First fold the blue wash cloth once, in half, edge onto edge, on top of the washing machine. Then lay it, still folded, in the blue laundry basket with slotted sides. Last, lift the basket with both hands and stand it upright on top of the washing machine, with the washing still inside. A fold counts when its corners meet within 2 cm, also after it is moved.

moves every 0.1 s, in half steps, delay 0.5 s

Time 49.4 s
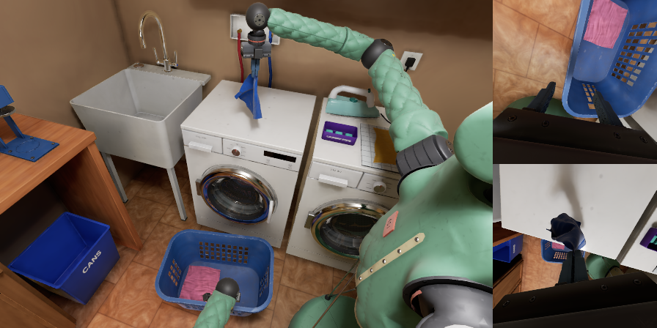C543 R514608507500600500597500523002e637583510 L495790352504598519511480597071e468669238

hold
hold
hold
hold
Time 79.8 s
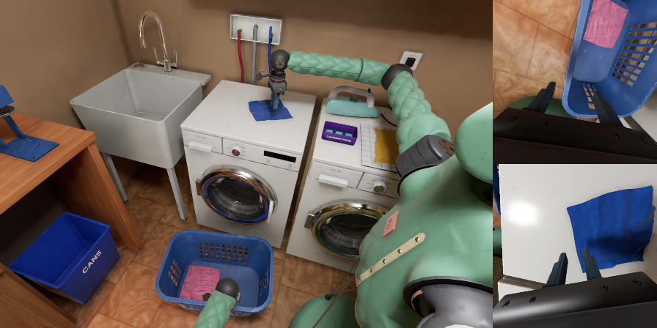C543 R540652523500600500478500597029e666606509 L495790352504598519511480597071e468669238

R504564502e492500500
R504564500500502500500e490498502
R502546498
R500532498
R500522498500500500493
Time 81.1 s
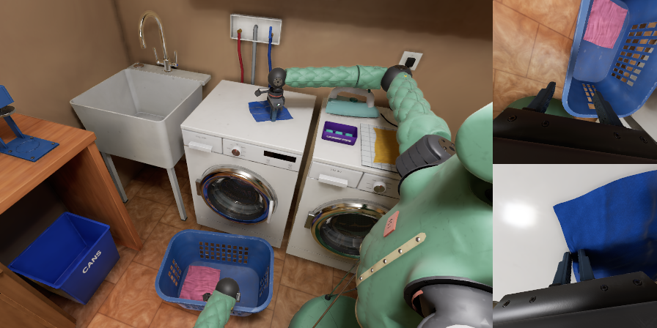C543 R541672524500600500479500598014e666607509 L495790352504598519511480597071e468669238

R502502500
R502502500
hold
R502502500
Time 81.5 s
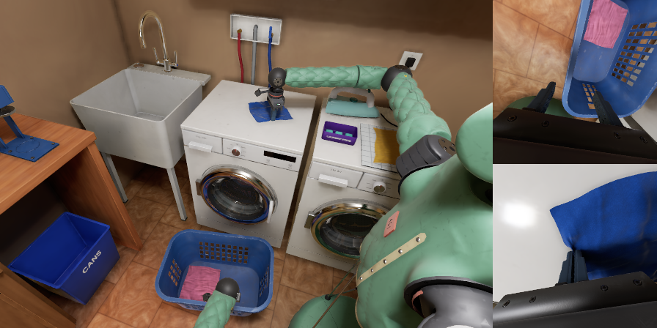C543 R541672525500600500479500598002e666607509 L495790352504598519511480597071e468669238

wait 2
R502492504
R499478512
R495456522
R493440532
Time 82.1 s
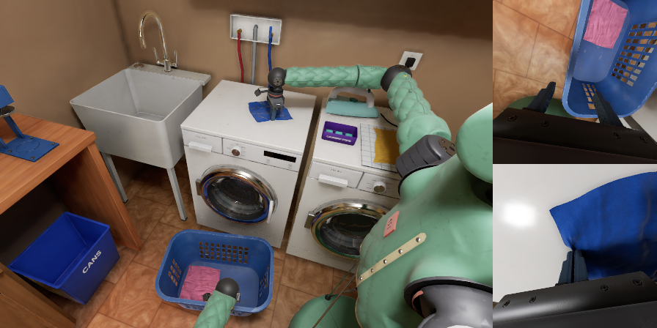C543 R541672525500600500479500598002e666607509 L495790352504598519511480597071e468669238

R492438546
R488446555
R481464567
R479482575
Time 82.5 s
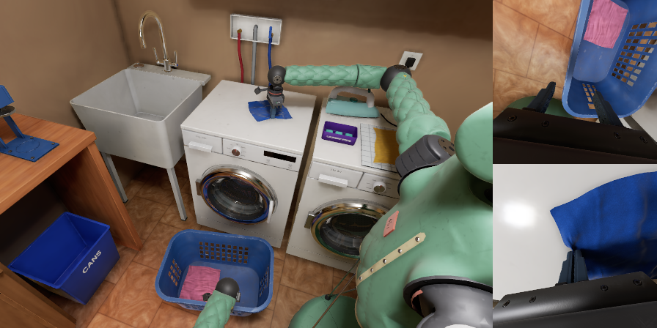C543 R540669528500600500479500598002e666607509 L495790352504598519511480597071e468669238

R483502571e450482508
R485520561
R486530551
R490538540
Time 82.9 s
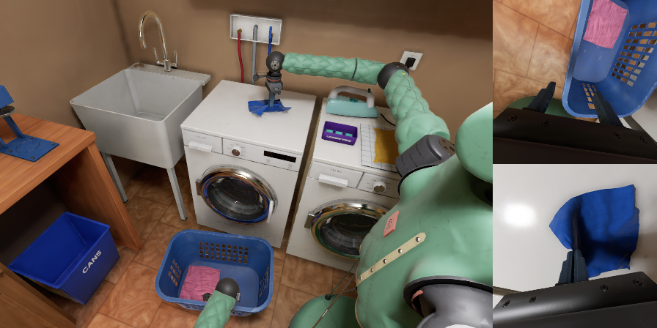C543 R537658539500600500479500598002e662605510 L495790352504598519511480597071e468669238

R495532526
R497522514
R500510506
hold
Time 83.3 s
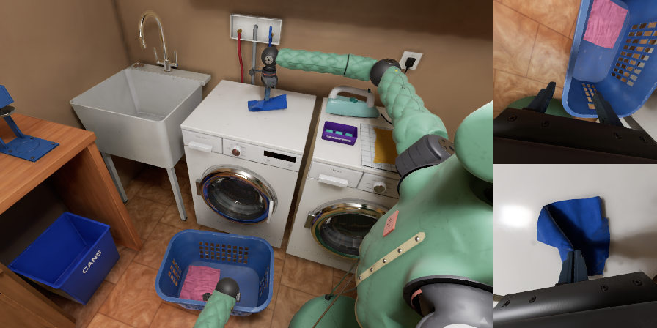C543 R533660554500600499479501598002e654602511 L495790352504598519511480597071e468669238

hold
hold
hold
R498500502
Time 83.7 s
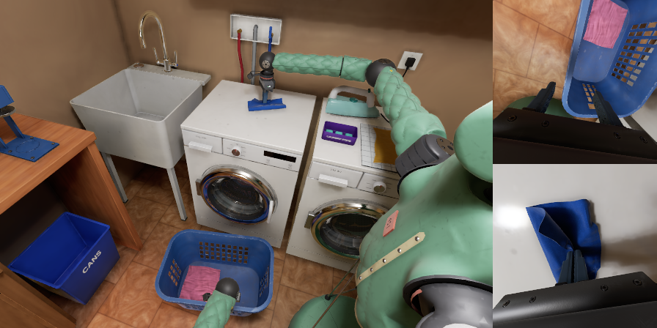C543 R532667560500600500479500598002e649602512 L495790352504598519511480597071e468669238

R496502508
R496504510
R498502508500500500513
R500500504
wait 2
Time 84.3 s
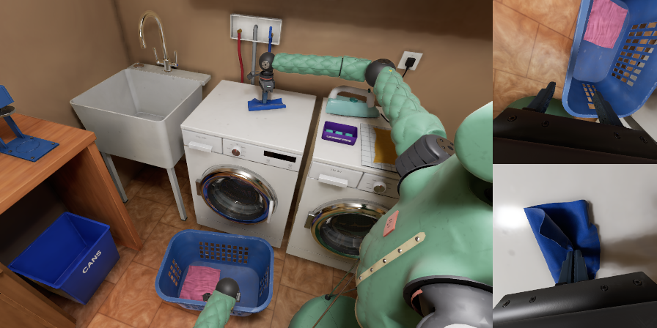C543 R531668561500600500479500598002e649602512 L495790352504598519511480597071e468669237

R500496496500500500509
hold
R500492498
R502482500
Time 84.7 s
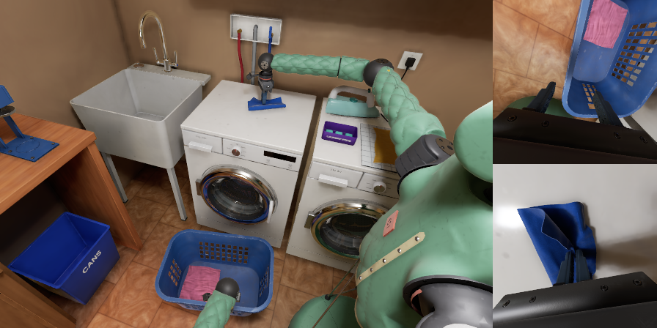C543 R531669563500600500479500598015e647602512 L495790352504598519511480597071e468669238

R502468500502500500505
R500454500502496500500
R500448500500488500506e480484501
R502460496500474500500e482484501
